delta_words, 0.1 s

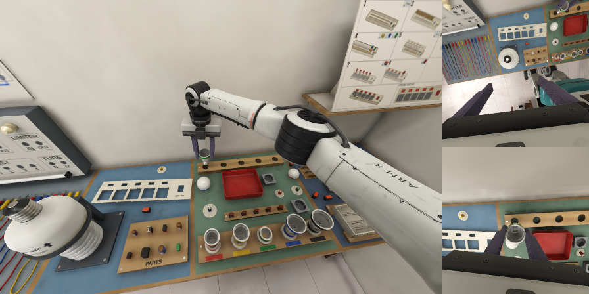R -65 445 426, 0 100 0, 100 0 -5, 48. L -368 100 79, 0 100 0, 99 0 10, 128. Base. Head -6 43. Camera 549, 0 68 73, 100 0 0

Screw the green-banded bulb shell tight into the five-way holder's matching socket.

R right 18 up 22 near 22 tipaway 0 close 10 L right 0 tipaway 0 B500500500
